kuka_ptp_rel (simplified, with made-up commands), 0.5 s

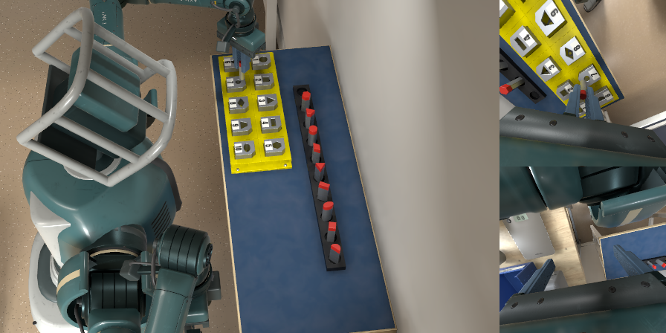R joints 170 76 -110 134 -33 115 -111, 180 -281 304, 0 0 -100, 0 100 0, 110. L joints 106 96 -104 115 -90 92 -119, 328 462 75, 0 -1 -100, -68 73 -1, 11. Torso joints 373. Base. Camera 218 -812 1429, 6 58 -81, 99 -11 -1

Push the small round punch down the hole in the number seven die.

R: PTP_REL {A1 0.06, A2 -0.02, A3 0.03, A4 0.02, A5 0.09, A6 0.00, A7 0.06}
L: PTP_REL {A1 5.48, A2 2.10, A3 -5.09, A4 1.22, A5 -1.15, A6 0.60, A7 -2.13}
L: GRIP(6.5)
